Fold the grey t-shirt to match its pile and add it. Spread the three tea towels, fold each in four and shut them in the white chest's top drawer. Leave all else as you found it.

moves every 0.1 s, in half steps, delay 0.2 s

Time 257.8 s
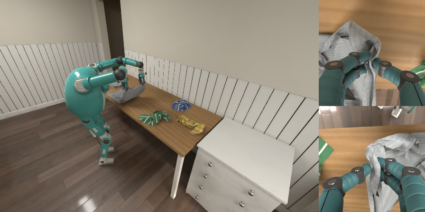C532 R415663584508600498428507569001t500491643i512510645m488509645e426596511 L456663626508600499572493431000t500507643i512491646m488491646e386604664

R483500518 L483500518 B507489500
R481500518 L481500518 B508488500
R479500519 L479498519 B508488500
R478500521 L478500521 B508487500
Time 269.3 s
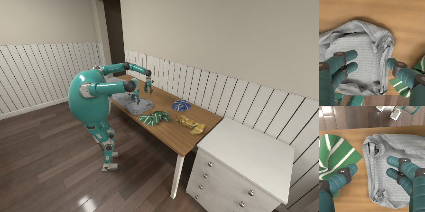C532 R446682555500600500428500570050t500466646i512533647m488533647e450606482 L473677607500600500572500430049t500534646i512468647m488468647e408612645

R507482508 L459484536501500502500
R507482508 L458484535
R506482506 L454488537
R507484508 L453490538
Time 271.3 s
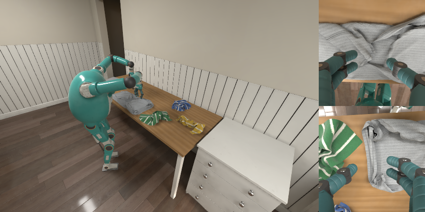C532 R454671564500600500428500570050t500466646i512533647m488533647e449602489 L421668644500600500572500431049t500534646i512468647m488468647e354601676

hold
E499500
E486500
E468500
E457500
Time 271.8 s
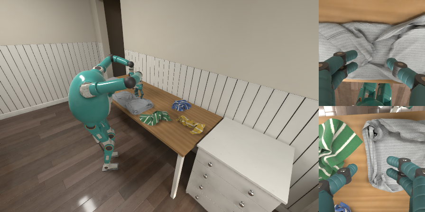C532 R454671564500600500428500570050t500466646i512533647m488533647e449602489 L421668644500600500572500431049t500534646i512468647m488468647e354601676

E465500
hold
hold
hold
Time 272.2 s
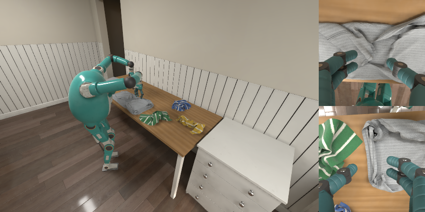C532 R454671564500600500428500570050t500466646i512533647m488533647e449602489 L421668644500600500572500431049t500534646i512468647m488468647e354601676

hold
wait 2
R501502507500506500500t500498500i500502500m500502500 L488504508500494500500t500501500i500499500m500499500
R500504516500514500500t500496500i500504500m500504500 L476508515500486500500t500502500i500498500m500498500
R500506524500522500500t500495500i500504500m500504500e497496524 L466512522500480500500
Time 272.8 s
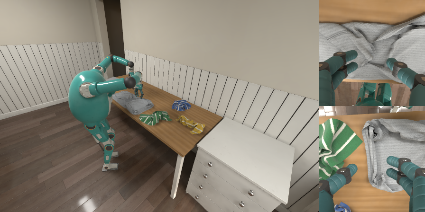C532 R454671564500600500428500570050t500466646i512533647m488533647e449602489 L421668644500600500572500431049t500534646i512468647m488468647e354601676

R499508527500528500500i500504500m500504500 L460516524500476500500t500502500i500497500m500497500
R502510530500532500500t500495500i500505500m500505500 L455518528500472500500
R500514531500532500500 L454520529500470500500t500502500i500497500m500497500
R500514531500532500500t500494500i500507500m500507500 L453522528500468500500t500502500
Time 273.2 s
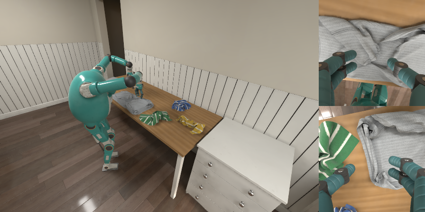C532 R454672569500600500442500582059t500461646i512537647m488537647e449603495 L413671649500600500583500444053t500536646i512465647m488465647e343600677

R502516530500534500500t500497500i500504500m500504500 L454522526500468500500t500503500i500498500m500498500
R502518530500534500500t500493500i500507500m500507500 L454522526500470500500t500502500
R501520528502534499500t500496500i500504500m500504500 L457524527500470500500t500502500i500498500m500498500
R502520527502534499500t500492500i500507500m500507500e494504529 L458526525500468500500t500502500
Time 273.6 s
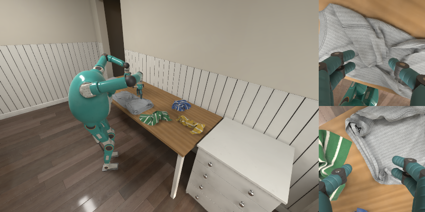C532 R455675575499600500461500592069t500456646i512543647m488543647e448604501 L404675654500600500592500462057t500538646i512463647m488463647e334600676

R504520526500534500500t500496500i500504500m500504500 L457526524500468500500t500503500i500497500m500497500
R504520526500534500500t500493500i500507500m500508500 L459526522500470500500t500502500
R502524524500534500500t500497500i500503500m500503500 L460528521500470500500t500502500i500497500m500497500
R501524523499532498500t500493500i500508500m500507500 L463528521500468500500
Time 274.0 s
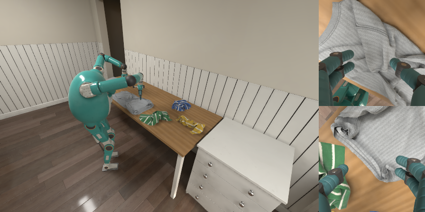C532 R455680581499600500490500599083t500449646i512549647m488549647e447607509 L393681660501600500599499487063t500541646i512461647m488461647e323598674

R503524521499532498500t500498500i500503500m500502500 L464528520500468500500t500502500i500498500m500498500
R504526520502534499500t500492500i500508500m500508500 L463528519500470500500t500502500
R504528517502534499500t500497500i500502500m500503500 L463530519500470500500t500502500i500498500m500498500e479500491
R504526517500532500500t500493500i500506500m500507500 L465530517500468500500e481502493
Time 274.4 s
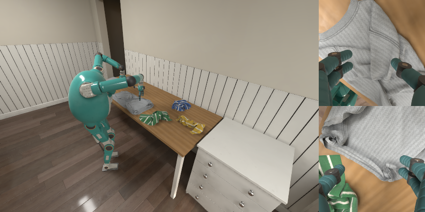C532 R456685586500600499515501599095t500444646i512556647m488555647e445610514 L385687664501600500599499511067t500542646i512459647m488459647e317596671

R506526519500532500500 L467530517500468500500e484500493
R504528520500530500500 L466532516500466500500
R504534517500528500500 L463534516500466500500
R506532516502528499500e488516523 L463534516500466500500
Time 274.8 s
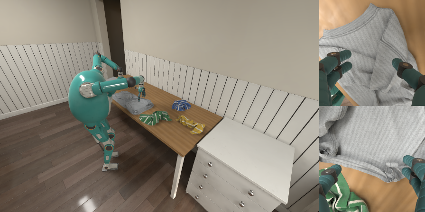C532 R457691590500600500539500592108t500436646i512562647m488562647e444615519 L378694668500600500594500534069t500544646i512457647m488457647e313596670

R505536515502528499500 L465536514500466500500
R505538515500528500500 L471540512500466500500
R503544510500528500500 L478542508500468500500
R502544506500522500500 L488540505500474500500
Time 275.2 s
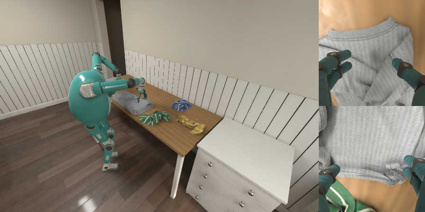C532 R457697594500600500555500583110t500436646i512562647m488563647e442618523 L371700671501600500584499555069t500544646i512457647m488457647e312595669

R503546503502516499500 L494538502500480500500
R500546500 L498538501
R500540500500502500500 L501534502
R500534500 L500526500500500500500
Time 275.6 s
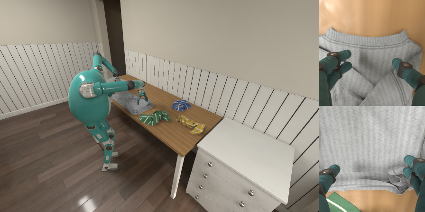C532 R458709595500600500569500572110t500436646i512562647m488563647e440626526 L367710672500600500570500571069t500544646i512457647m488457647e317598672

R500526500 L498518501
R502514499 L500510500
R500504500
hold
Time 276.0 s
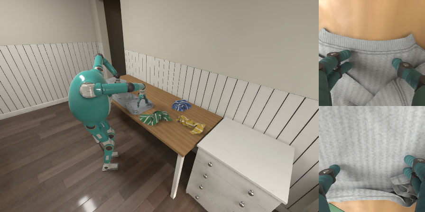C532 R458715595500600500569500572110t500436646i512562647m488563647e439630527 L367715672500600500570500572069t500544646i512457647m488457647e319599673

hold
L500500500
R500504500 L500502500
R500506500 L500504500
R500506500 L500504500
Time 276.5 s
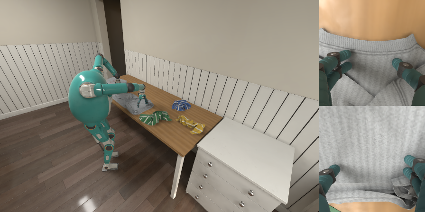C532 R458716595500600500569500572110t500436646i512562647m488563647e439631527 L368716672500600500570500572069t500544646i512457647m488457647e320599674

L500504500
R500504500 L500504500
R500504500 L500504500
R500506500 L500504500
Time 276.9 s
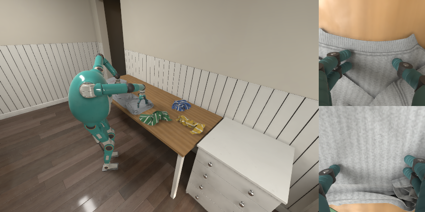C532 R458716595500600500569500572110t500436646i512562647m488563647e438631527 L368717672500600500570500572069t500544646i512457647m488457647e320600674

R500506500 L500506500
R500506500
L500504500m500500499
Ri500501499 Li500499500
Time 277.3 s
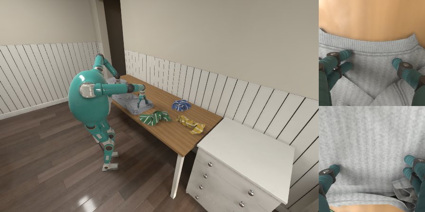C532 R458717595500600501569500572110t500436646i512562647m488563647e438632527 L367717672500600500570500571069t500544646i512458647m488458647e321600674

hold
Rt500501499 Li500499500m500499500
hold
Rm500500499
Rt500501500
L497502503i500499500m500499501
L494504505
Rt500501501i500501501 L491504511
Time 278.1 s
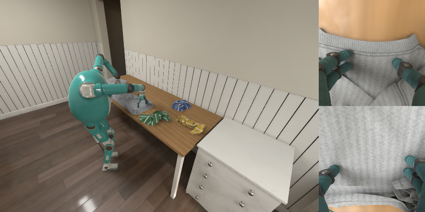C532 R458717595500600501569500572110t500436645i512563646m488563646e438632527 L367717672500600500570500571070t500544646i512457646m488457646e321600674

R500504500m500500501 L485504516
L482504518t500501500
L480504520
Ri500499500 L479504521
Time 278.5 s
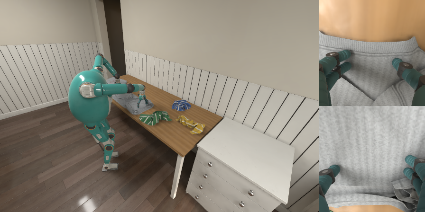C532 R458717595500600501569500572111t500436645i512564647m488563646e438632527 L366717674500600500570500572070t500544646i512457646m488456647e320600674

L479504521i500500501m500501501
L479504521m500501500
L479504521
L479504521
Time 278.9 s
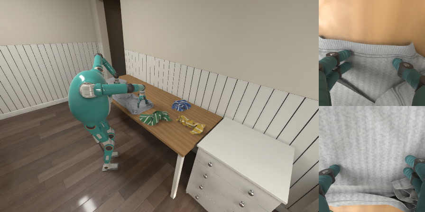C532 R458717595500600501569499572111t500436645i512564647m488563647e438632527 L362717678500600499570500572071t500544645i512456647m488457647e318598673

L480504523503500500500
Ri500499500 L480504523
L482504518t500499500
L485504516
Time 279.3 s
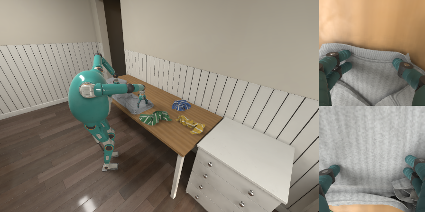C532 R458717595500600501569500572111t500436645i512564647m488563647e438632527 L358717681500600500569500572070t500545646i512457647m488458647e316597672

L486504515m500499500
Rt500501501 L489504509
Ri500498501 L492504507
hold
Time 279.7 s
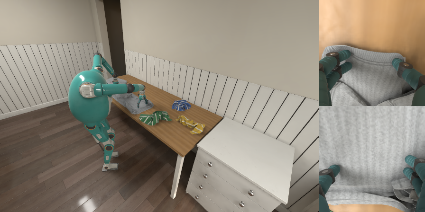C532 R458717595500600501569500572111t500436645i512563646m488563647e438632528 L356717684500600500569500572070t500544646i512457647m488457647e315597671

L495504504i500501500
Lt500501500
Rt500501500m500499500
Ri500498500
R500502497 L498502501
R500492497 L503494497
R502480499 L506484495m500498500
